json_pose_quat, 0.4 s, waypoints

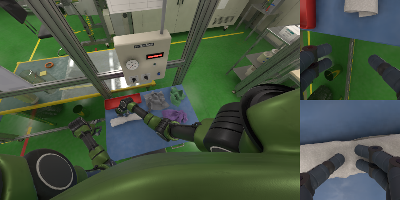R 459 141 871, 0 0 -100, 0 -100 0, 14, tips 0 -16 145, 12 15 146, -12 15 146. L 398 348 912, 47 -14 -87, -88 0 -47, 51, tips 0 35 145, 12 -33 146, -12 -33 146. Base. Camera 95 -14 1773, 45 -11 -88, -23 -97 0
{"right": {"position": [0.459, 0.141, 0.871], "rotation": [0.002, 1.000, -0.002, -0.001], "gripper": 0.014, "thumb": [0.000, -0.016, 0.145], "index": [0.012, 0.015, 0.146], "middle": [-0.012, 0.015, 0.146]}, "left": {"position": [0.398, 0.348, 0.912], "rotation": [0.123, -0.672, 0.697, -0.219], "gripper": 0.051, "thumb": [0.000, 0.035, 0.145], "index": [0.012, -0.033, 0.146], "middle": [-0.012, -0.033, 0.146]}, "base": [0.000, 0.000, 0.000]}

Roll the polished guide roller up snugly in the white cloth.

{"right": {"position": [0.458, 0.147, 0.860], "rotation": [0.000, 1.000, -0.002, -0.001], "gripper": 0.015}, "left": {"gripper": 0.052, "index": [0.012, -0.034, 0.146], "middle": [-0.012, -0.033, 0.147]}}
